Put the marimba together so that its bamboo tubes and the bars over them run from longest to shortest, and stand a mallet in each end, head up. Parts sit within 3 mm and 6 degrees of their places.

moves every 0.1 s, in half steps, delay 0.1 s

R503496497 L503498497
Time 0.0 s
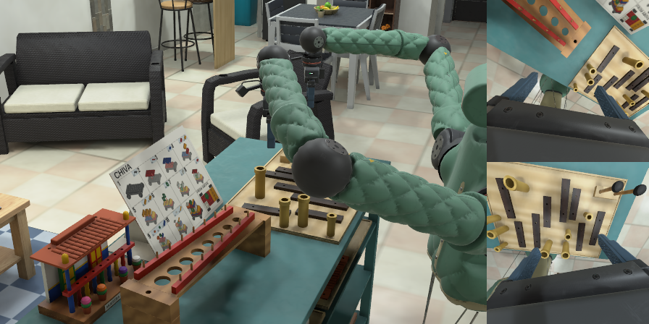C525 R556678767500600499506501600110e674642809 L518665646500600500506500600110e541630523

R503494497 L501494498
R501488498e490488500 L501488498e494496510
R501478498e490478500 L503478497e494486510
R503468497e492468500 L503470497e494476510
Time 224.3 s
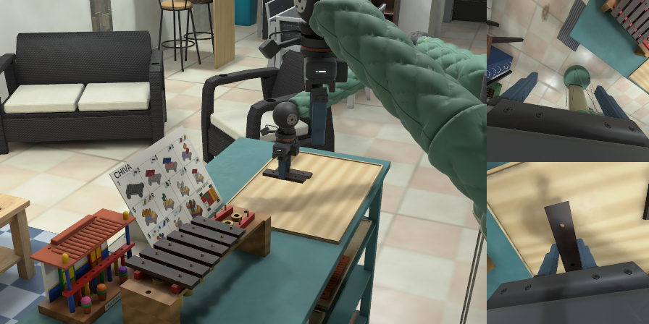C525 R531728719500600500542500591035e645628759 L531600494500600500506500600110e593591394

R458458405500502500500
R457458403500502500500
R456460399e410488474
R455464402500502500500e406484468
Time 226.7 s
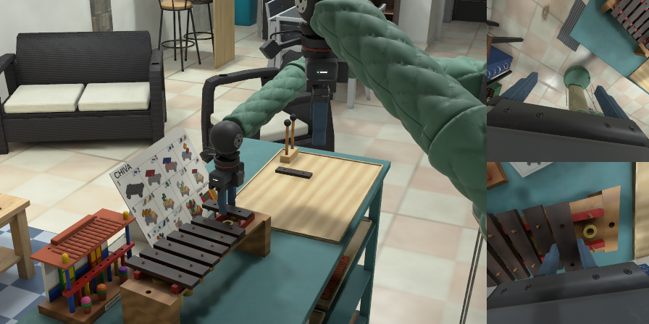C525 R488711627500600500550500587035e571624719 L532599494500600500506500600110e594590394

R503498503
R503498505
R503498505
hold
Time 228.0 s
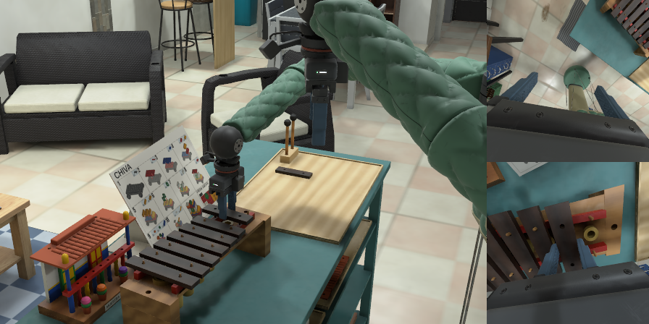C525 R488715628500600500550500586035e571626719 L532600494500600500506500600110e594590394

R502512501
R502512501
R502510501
R502506501
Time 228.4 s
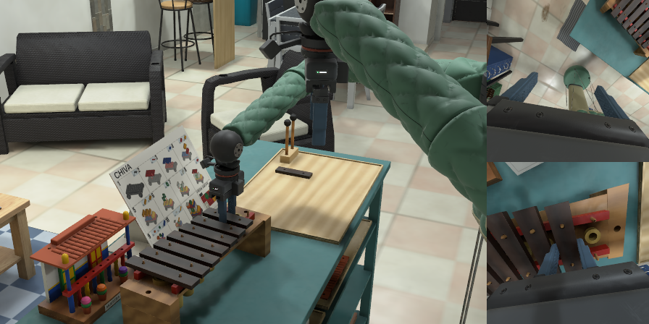C525 R488718628500600500550500586035e570627718 L532600494500600500506500600110e594590394

hold
hold
R502498501500500500510
R502498501500500500506
hold
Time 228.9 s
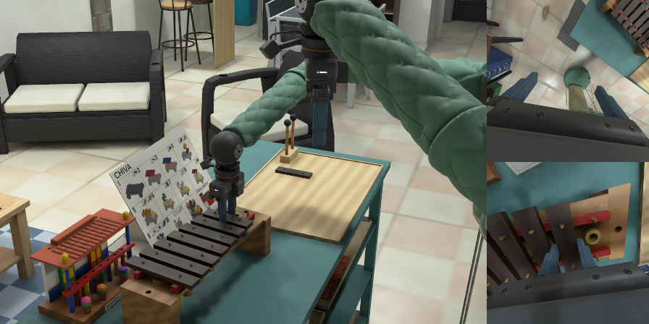C525 R488718628500600500550500586037e570628718 L532600494500600500506500600110e594590394

hold
R502490501e489496488
R502474501
R506456509
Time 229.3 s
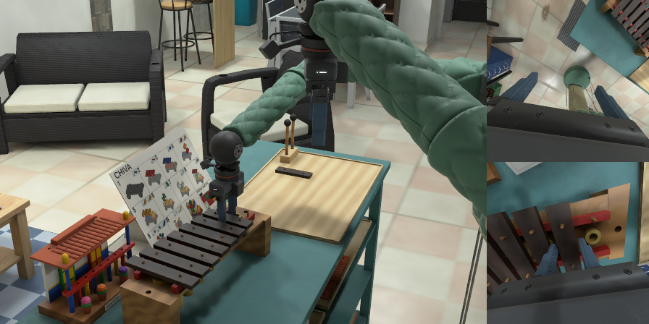C525 R488717628500600500550500586041e570627718 L532599494500600500506500600110e594590394

R511442522500498500500
R517446547
R530468575e542488542 Le488502509
R539492596500498500507e552496548
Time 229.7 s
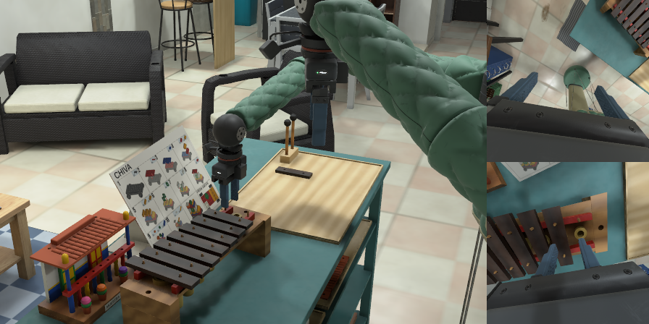C525 R490707634500600500549500587041e575623723 L532600494500600500506500600110e594590394

R540500604e559504550
R540504604e560508548
R540508602500498498500e562510545
R539506600e561510541
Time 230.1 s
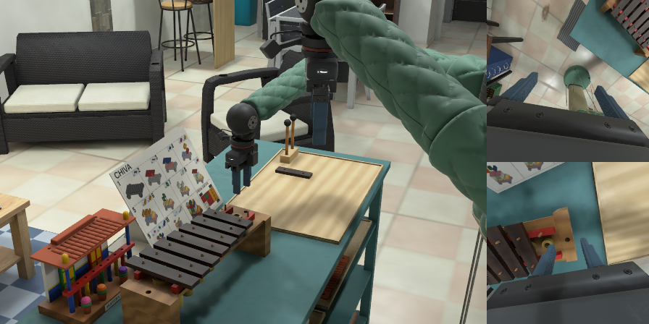C525 R498708656500600500548500588048e590622736 L532599494500600500506500600110e594590394

R540508602e562510539
R540508602500498500500e564506537
R539510600
R539510600
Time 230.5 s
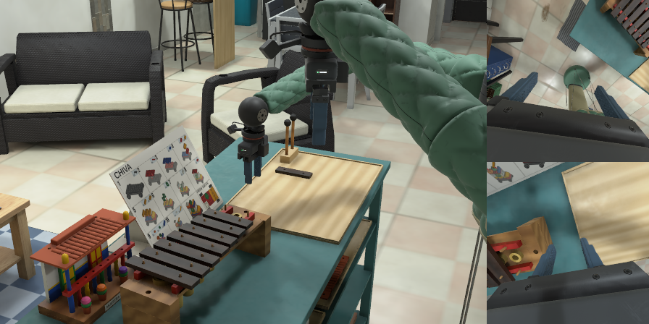C525 R507710678500600500547500588048e607623746 L532599494500600500506500600110e594590394

R541516597502498500500
R539516598
R539516598e554508520
R539516598500498500500e552502519
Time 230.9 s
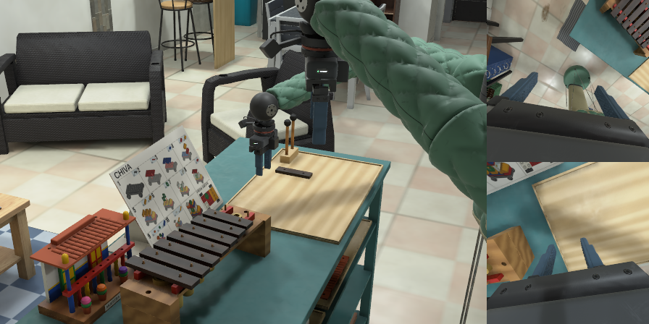C525 R515714700500600500546500589048e624626754 L532599494500600500506500600110e594590394

R539518600e551504515
R539522600e548508513
R539522596e539508509
R539524596500498500500
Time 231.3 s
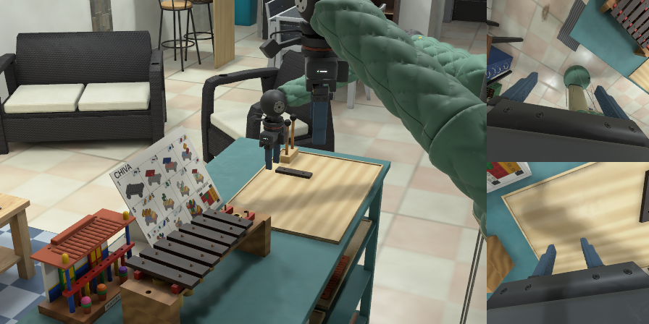C525 R523719722500600500545500589048e638626758 L532599494500600500506500600110e594590394

R538524594
R538526594502498500500
R538528594
R539528596
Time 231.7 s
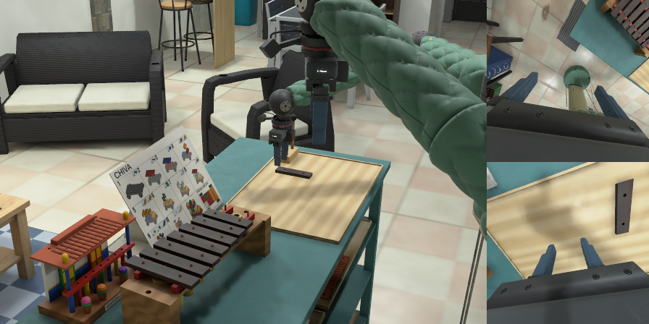C525 R531725743500600500544500590048e649628760 L532599494500600500506500600110e594590394

R540530593500498500500
R538530594
R538530592
R534532586502498501500
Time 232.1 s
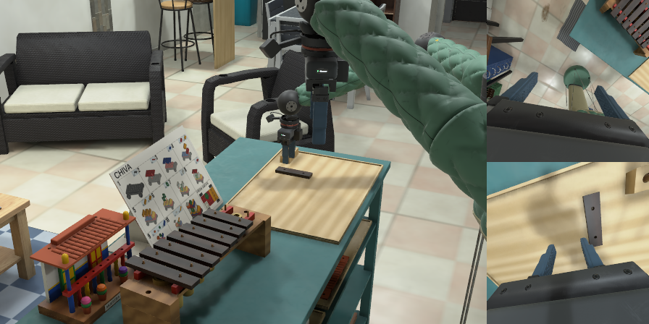C525 R539733764500600499543500590048e656630761 L532599494500600500506500600110e594590394

R532538575
R522538550e480500501
R512536524500500500500e470502497
R501520506
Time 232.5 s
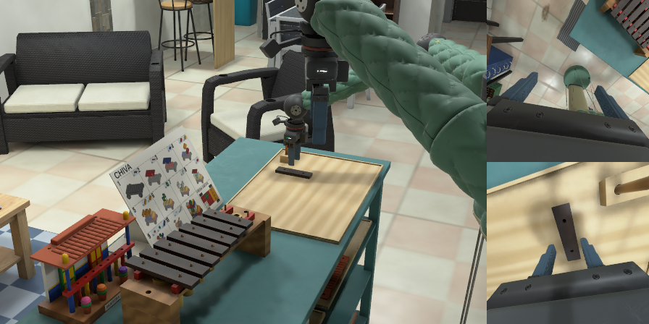C525 R544742779500600500542500591048e658630761 L532599494500600500506500600110e594590394

R503510497
hold
hold
hold
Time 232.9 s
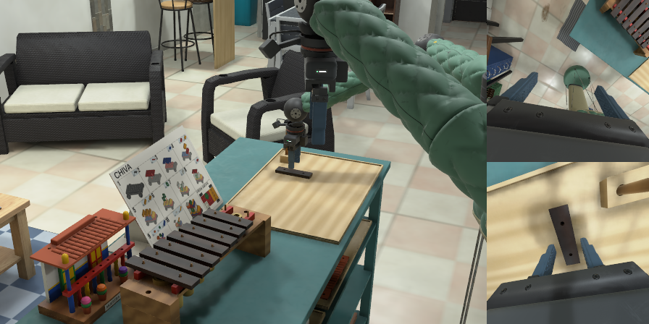C525 R545744779500600500542500591048e657631761 L532599494500600500506500600110e594590394

hold
hold
R501496494
R501494494
R501494496
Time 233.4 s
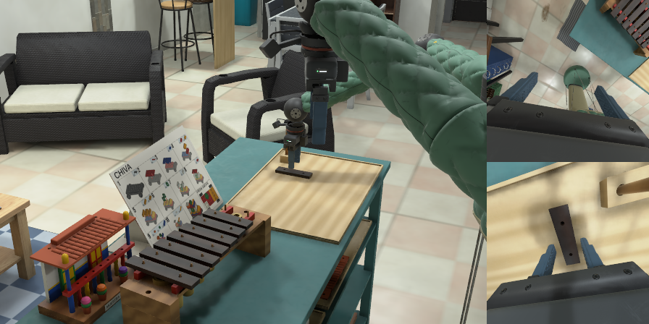C525 R544744779500600500542500591048e656631761 L532599494500600500506500600110e594590394

hold
hold
R503506497
R503518497
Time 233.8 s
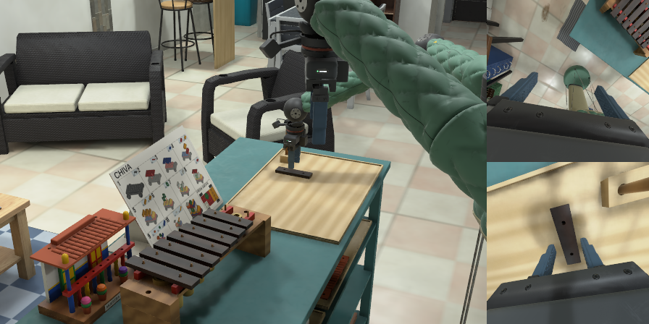C525 R544744778500600500542500591048e657631761 L532599494500600500506500600110e594590394

R501524498
R500524500
R502524500
R503518497
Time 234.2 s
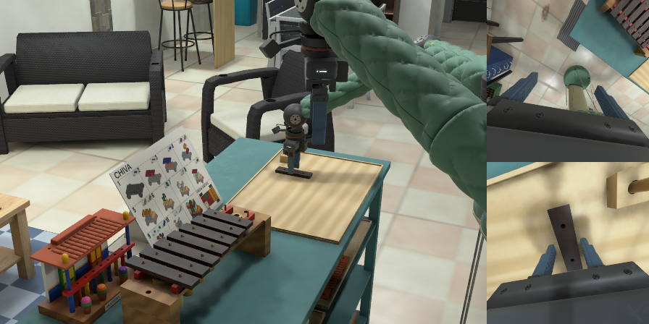C525 R544751778500600500542500591048e654632761 L532599494500600500506500600110e594590394

R501506498
R501498498
hold
R501496498500500500460
R501496498500500500460
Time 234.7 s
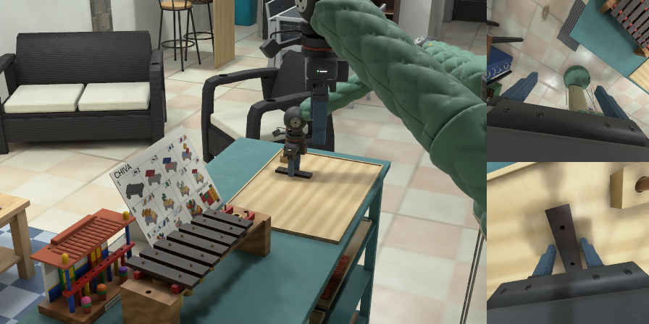C525 R544753778500600500542500591048e653632760 L532599494500600500506500600110e594590394

R501496498500500500460
hold
hold
hold
R504496499500500500465
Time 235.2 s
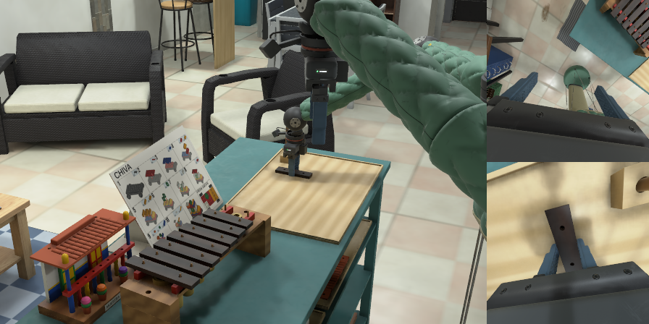C525 R544753778500600500542500591035e653632760 L532599494500600500506500600110e594590394

hold
hold
R501496498
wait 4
R501480498
R501464494
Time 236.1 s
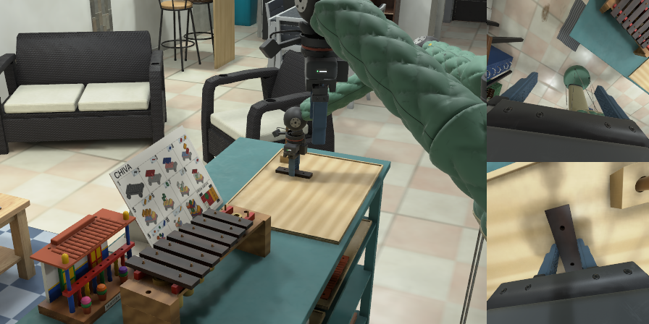C525 R545753778500600500542500591035e653632760 L532599494500600500506500600110e594590394

R495454477
R486450456
R476454430
R469462409500502500500
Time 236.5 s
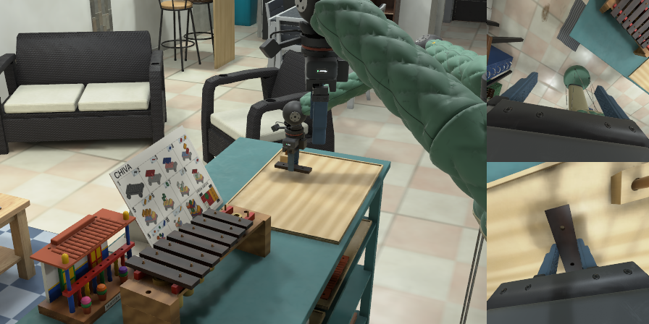C525 R543745774500600500542500591035e655631761 L532599494500600500506500600110e594590394

R467470403
R467470401500502500500e458494495
R467468401500502500500e449490493
R464464399
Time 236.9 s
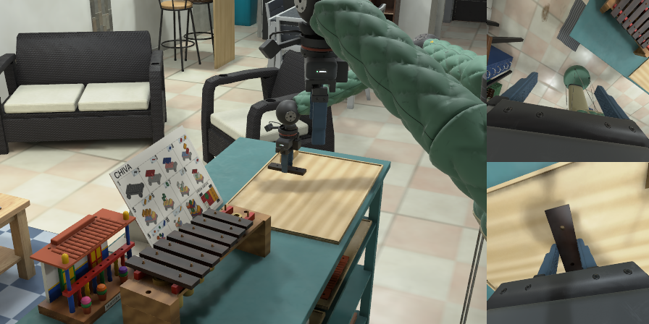C525 R536738754500600500543500590035e651630760 L532599494500600500506500600110e594590394

R469468402500502500500
R466468397
R466468399500502500500
R467468401
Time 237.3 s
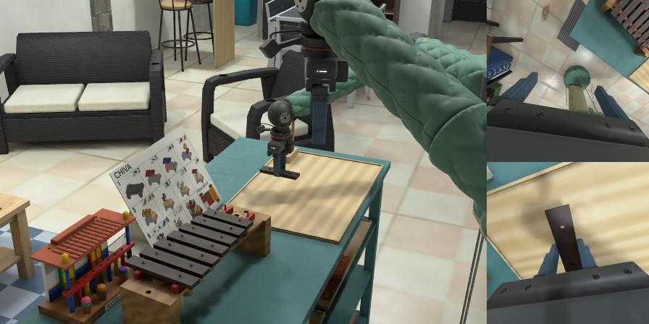C525 R528732732500600500545500590035e643629759 L532599494500600500506500600110e594590394

R467468403500502500500e432494483
R466468399e423490479
R466466399e427492478
R467468403498502500500e427494476
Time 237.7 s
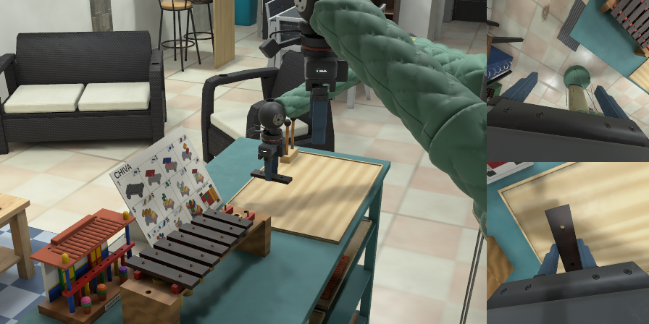C525 R520726710500600500546499589035e631628756 L532599494500600500506500600110e594590394

R467468401e421492471
R467468401500502500500
R464466399
R466468399500502502500
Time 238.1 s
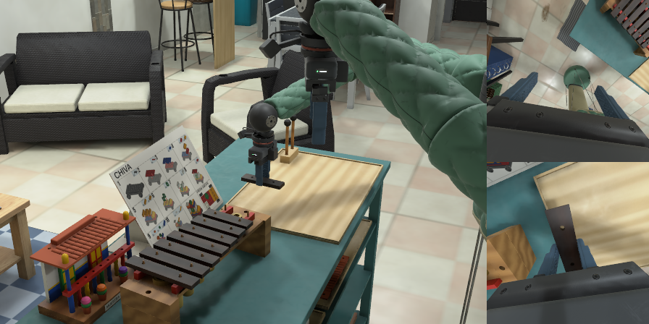C525 R512719689500600500547500588035e617626751 L532599494500600500506500600110e594590394

R466468399e416490456 Le489502507
R466468399500502500500e413490452
R467466401e414490448
R469470402e420492449
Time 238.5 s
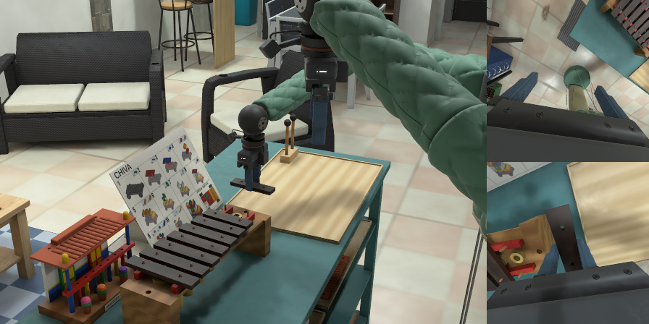C525 R504713668500600500548500588035e601624743 L532599494500600500506500600110e594590394

R467468403499502502500e419492443
R468470405e423494442
R473482420500502500500e430500444
R483500442e444510453
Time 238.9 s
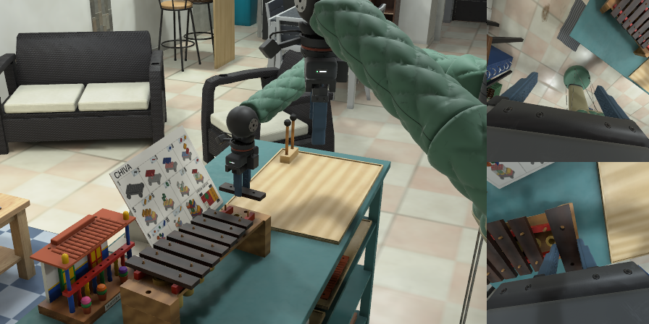C525 R497707646500600500549500587035e586621732 L532599494500600500506500600110e594590394

R490514467e464510469
R500526492
R502516500
hold
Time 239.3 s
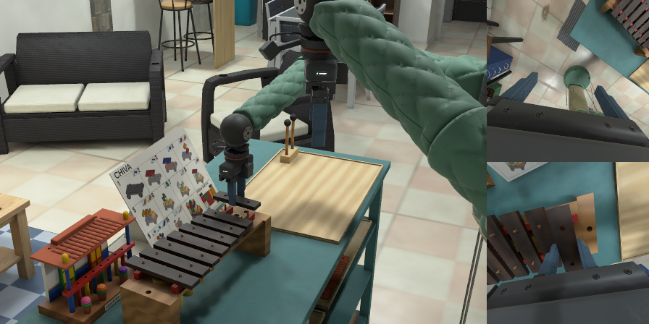C525 R494710638500600500550499587035e579622727 L532600494500600500506500600110e594590394

hold
hold
hold
hold
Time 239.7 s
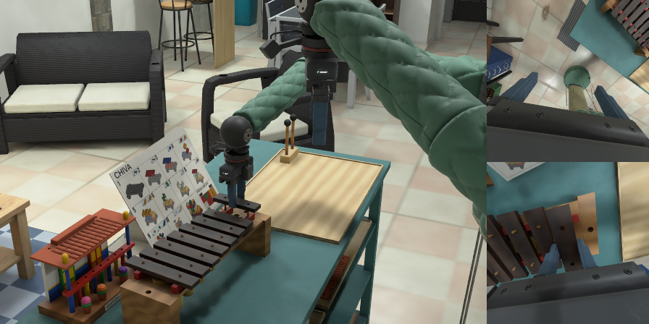C525 R494711638500600500550500587035e579623727 L532599494500600500506500600110e594590394

R503498503
R503498505
hold
hold
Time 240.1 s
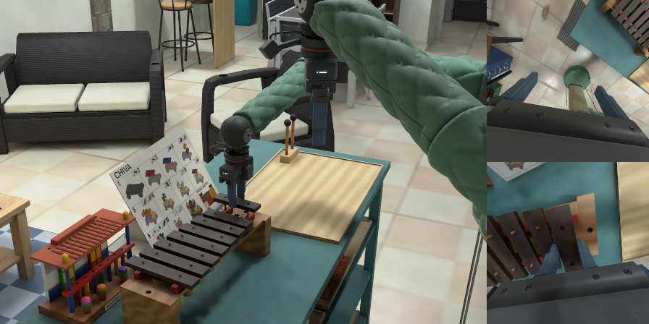C525 R494711638500600500550500587035e579623727 L532600494500600500506500600110e594590394

hold
R502504501
R502510501
R502510501
R500508502
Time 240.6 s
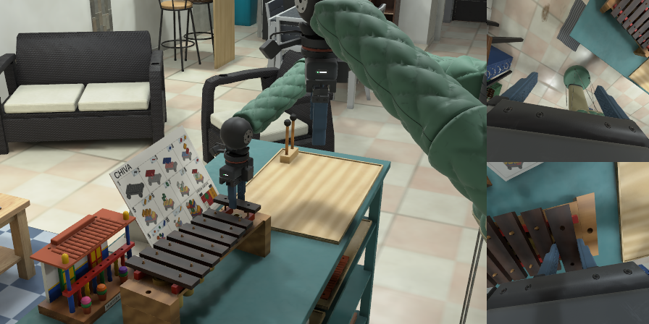C525 R494712638500600500550500587035e579624727 L532599494500600500506500600110e594590394

R502510501
R502510501
R502512501
R502512501
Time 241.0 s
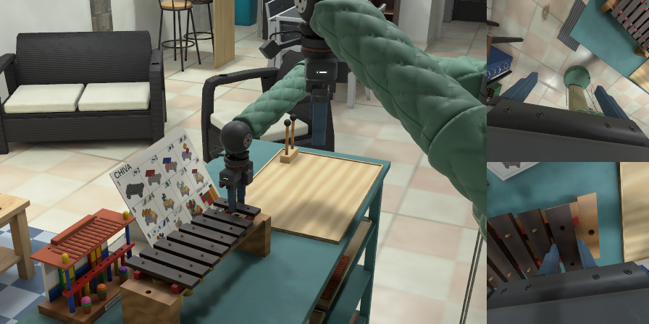C525 R494715639500600500550500587035e579625727 L532599494500600500506500600110e594590394

R504512499
R502508500
R502504501
hold
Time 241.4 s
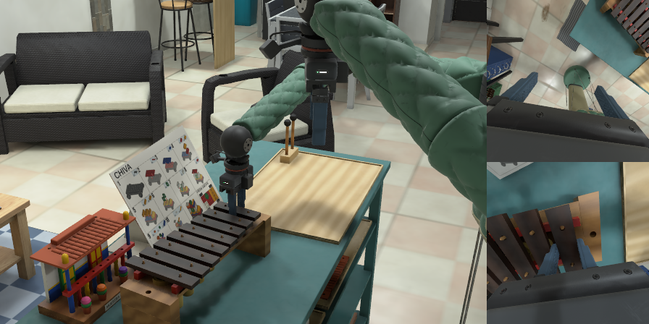C525 R494718638500600500550500587035e578626726 L532599494500600500506500600110e594590394

hold
R502498501500500500510
R502498501500500500506
hold
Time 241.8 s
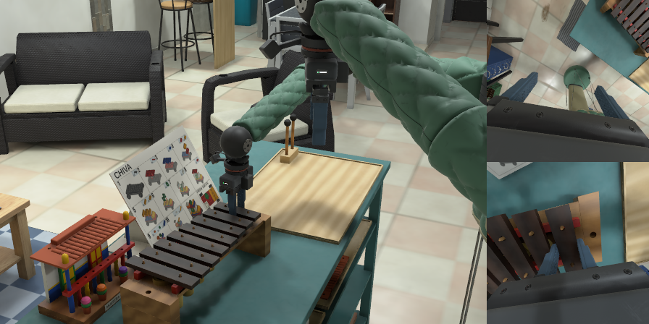C525 R494719639501600500550500587044e579627726 L532599494500600500506500600110e594590394

hold
R502490500
R502476500
R504456509500498500500e500482500 Le489500507
